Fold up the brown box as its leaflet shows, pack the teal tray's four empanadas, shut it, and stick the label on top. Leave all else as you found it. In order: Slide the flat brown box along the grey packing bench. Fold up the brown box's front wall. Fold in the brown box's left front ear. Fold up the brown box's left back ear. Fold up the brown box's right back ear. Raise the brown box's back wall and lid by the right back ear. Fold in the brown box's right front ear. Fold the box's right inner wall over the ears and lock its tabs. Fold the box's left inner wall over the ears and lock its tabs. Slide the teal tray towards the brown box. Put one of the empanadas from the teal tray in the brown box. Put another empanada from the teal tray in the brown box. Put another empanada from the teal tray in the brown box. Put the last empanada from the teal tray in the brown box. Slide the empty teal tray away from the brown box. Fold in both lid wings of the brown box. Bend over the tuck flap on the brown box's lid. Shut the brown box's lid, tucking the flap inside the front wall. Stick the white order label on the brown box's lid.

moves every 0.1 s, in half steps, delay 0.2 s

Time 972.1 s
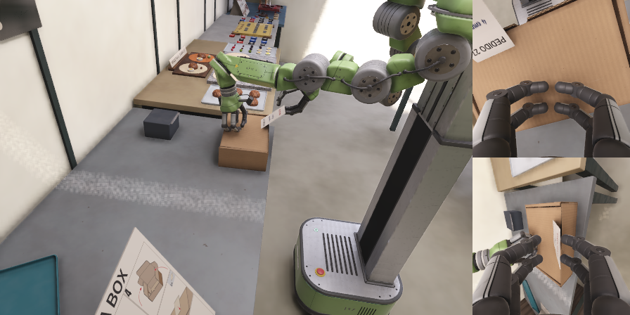C535 R553627529431572507572569492030t519477647i518523647m482522646r482477647e659616551 L509648514526597497457509410008t518512630i518488630m482488630r482512631e560575480

hold
hold
R501502498t500506500i500494500m500496501r500506500e500498500 L506490483e504516491
R498504499 L504468468
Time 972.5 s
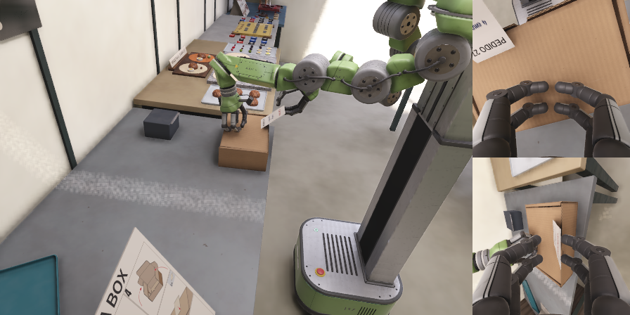C535 R552627529431572507572569492030t519477647i518523647m482523646r482477647e659616551 L509648514526596497457509410008t518512630i518488630m482488630r482512631e560576480

R499504498t500506500i500494500r500506500 L498460444500500500500
R501504498t500506500i500494500m500494500r500506500 L496466427501500504500r500495497
R503504497t500506500i500494500m500494500r500506500 L499474417501500504500r500491494
R502504499t500506500i500494500m500494500r500506500 L497476417501500504500r500490494
